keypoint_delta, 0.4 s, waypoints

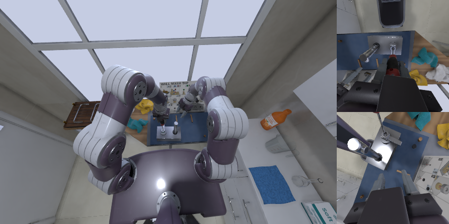R 90 732 451, -34 91 -22, -57 -1 82, 48. L -42 656 350, 0 100 -2, -99 0 16, 33. Base. Camera 927, 0 84 54, 100 0 0

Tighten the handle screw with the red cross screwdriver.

R500500500 L499495499511500485490500521 B500500500
